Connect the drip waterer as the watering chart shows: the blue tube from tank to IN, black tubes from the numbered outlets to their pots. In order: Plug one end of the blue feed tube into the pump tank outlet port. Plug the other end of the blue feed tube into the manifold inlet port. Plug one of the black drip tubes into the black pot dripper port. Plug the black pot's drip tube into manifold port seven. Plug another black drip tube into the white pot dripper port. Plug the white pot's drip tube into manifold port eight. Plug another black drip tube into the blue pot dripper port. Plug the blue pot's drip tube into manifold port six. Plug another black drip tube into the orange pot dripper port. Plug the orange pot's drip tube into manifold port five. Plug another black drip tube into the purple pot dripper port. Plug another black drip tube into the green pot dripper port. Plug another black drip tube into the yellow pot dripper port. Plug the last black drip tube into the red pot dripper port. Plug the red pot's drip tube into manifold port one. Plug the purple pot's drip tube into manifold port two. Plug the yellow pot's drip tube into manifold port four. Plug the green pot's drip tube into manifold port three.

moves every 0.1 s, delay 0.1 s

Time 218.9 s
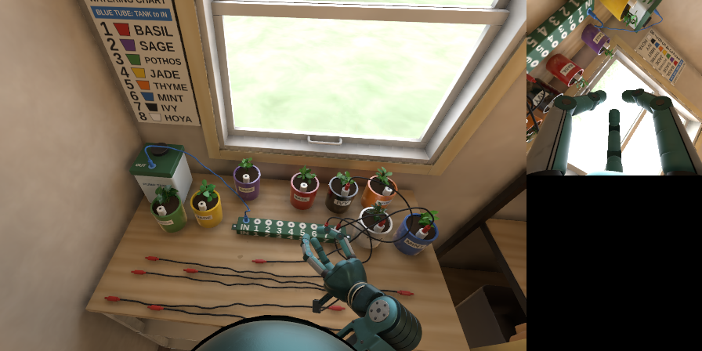C549 R531644325457512589484402506027t500478652i519511653m481511652e504650243 E506548

R468515500495499506500
R476508499497499503500
R484501498
R492499499
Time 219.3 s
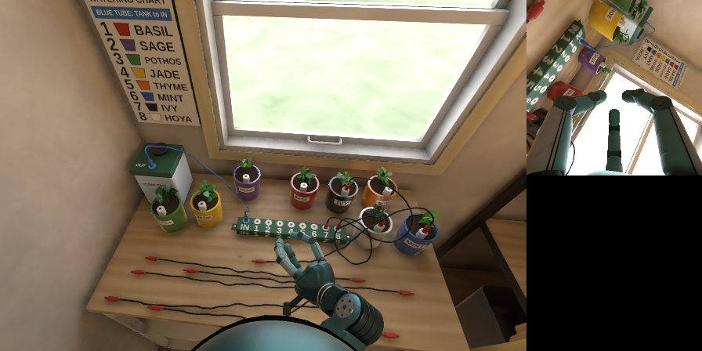C549 R517651326454515587493401513027t500478652i519511653m481511652e496650237 E506548

hold
R500500500
hold
B500500499
B496500493
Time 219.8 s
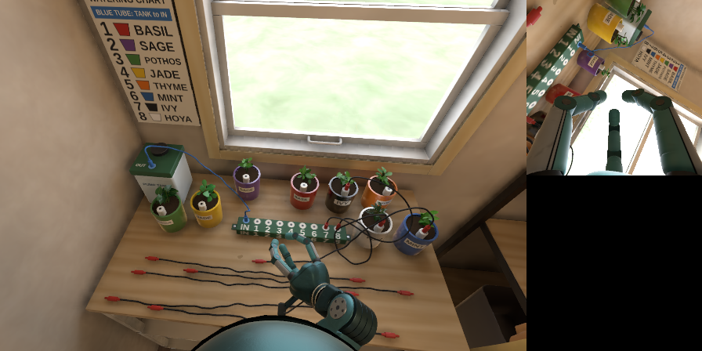C549 R514650325453515587493401513027t500478652i519511653m481511652e495650236 E506548

B490500481
B483501466
B477501452
R501499497 B471502442
